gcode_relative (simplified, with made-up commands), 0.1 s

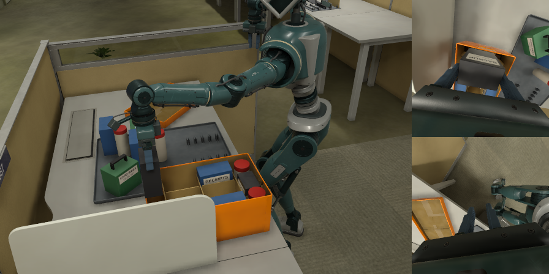R 274 -267 319, 1 0 -100, -100 0 -1, 26. L 298 769 313, 1 2 -100, 58 -81 -1, 86. Base. Camera -234 1536 949, 34 -77 -53, -92 -38 -4

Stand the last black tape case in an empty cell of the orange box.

T2 G91 G1 X-0.6 Y-6.6 Z-8.8 A0.0 B0.0 C0.0 S81.6
